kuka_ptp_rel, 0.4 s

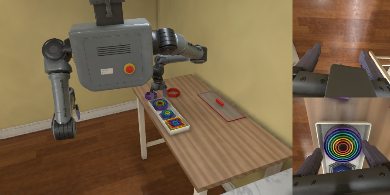R joints 47 52 -74 100 -75 -27 -71, 393 -288 939, -1 0 -100, 35 -94 0, 94. L joints -33 2 6 132 27 -100 -30, 231 317 971, 0 0 -100, 0 -100 0, 94. Torso joints 608. Base. Camera -957 14 1753, 85 -13 -51, -18 -98 -5

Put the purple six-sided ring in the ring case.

R: PTP_REL {A1 8.23, A2 -12.77, A3 -3.60, A4 -22.50, A5 1.13, A6 4.60, A7 -15.71}
L: PTP_REL {A1 0.01, A2 0.05, A3 -0.04, A4 0.05, A5 -0.01, A6 -0.07, A7 0.08}
